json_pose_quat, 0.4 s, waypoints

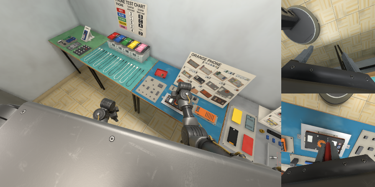R 550 -174 93, 0 0 -100, -11 99 0, 16. L 309 287 63, 0 0 -100, 80 60 0, 94. Base. Camera 115 18 841, 50 13 -86, 26 -97 0
{"right": {"position": [0.550, -0.174, 0.093], "rotation": [0.000, -0.053, 0.999, -0.002], "gripper": 0.016}, "left": {"position": [0.309, 0.287, 0.063], "rotation": [0.001, 0.445, 0.896, 0.000], "gripper": 0.094}, "base": [0.000, 0.000, 0.000]}

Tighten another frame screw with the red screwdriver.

{"right": {"position": [0.549, -0.176, 0.090], "rotation": [0.000, 0.386, 0.923, 0.000], "gripper": 0.000}}
